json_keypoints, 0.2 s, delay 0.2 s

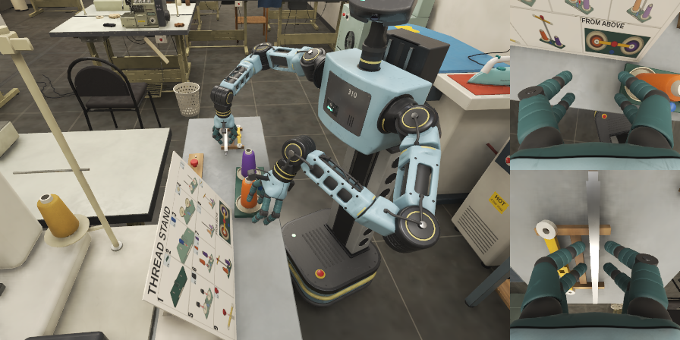R 398 -367 31, -5 -13 -99, 94 -34 0, 25, tips 18 -21 131, 19 21 131, -19 21 131, -19 -20 131. L 482 140 131, 44 -11 -89, -22 -97 1, 61, tips 19 39 131, 19 -39 131, -19 -39 131, -19 39 131. Base. Camera 725 631 754, -32 -68 -66, -91 42 1
{"right": {"points": [404.7, -350.9, 149.6, 377.1, -359.1, 30.9, 419.6, -374.7, 30.8], "thumb": [18.1, -20.7, 131.3], "index": [18.6, 20.8, 130.9], "middle": [-18.6, 20.8, 131.3], "ring": [-18.6, -20.5, 131.0]}, "left": {"points": [429.9, 152.8, 238.5, 473.3, 100.4, 131.6, 491.5, 179.8, 131.1], "thumb": [18.8, 38.9, 130.7], "index": [18.6, -38.8, 130.8], "middle": [-18.6, -39.2, 131.0], "ring": [-18.6, 38.8, 131.1]}, "base": [0.0, 0.0, 0.000]}

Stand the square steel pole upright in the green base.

{"right": {"points": [404.1, -350.6, 145.2, 381.1, -360.4, 26.5, 415.2, -372.9, 26.4], "thumb": [18.1, -14.7, 131.3], "index": [18.6, 16.8, 130.9], "middle": [-18.6, 14.8, 131.3], "ring": [-18.6, -15.5, 131.0]}, "left": {"points": [429.6, 152.8, 238.6, 472.9, 100.2, 131.7, 491.3, 180.0, 131.2], "index": [18.6, -40.0, 130.8], "middle": [-18.6, -39.6, 131.3], "ring": [-18.6, 38.5, 131.1]}, "base": [-0.1, 0.0, 0.000]}
